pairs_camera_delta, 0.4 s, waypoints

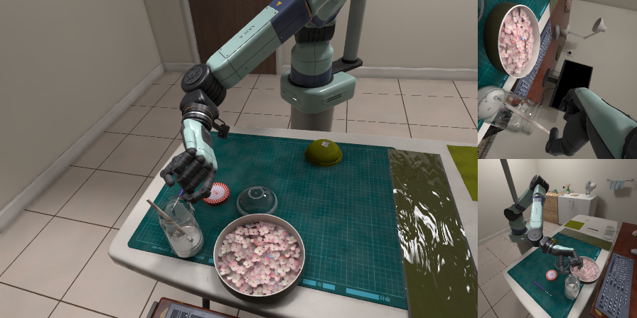R -120 65 532, -62 78 -12, 66 42 -63, 24, tips 17 20 106, 16 74 107, 7 44 74, -10 41 65, -22 40 58. Camera 562, -10 -74 -66

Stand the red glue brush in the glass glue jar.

position x=+45 y=-73 z=+24 rotation rx=+10.4 ry=+5.3 rz=-7.8 grip=+37 thumb thumb_x=-2 thumb_y=-28 thumb_z=+17 index index_x=-1 index_y=+28 index_z=+18 middle middle_x=+0 middle_y=+0 middle_z=+0 ring ring_x=+0 ring_y=-1 ring_z=+1 little little_x=+1 little_y=-1 little_z=+1
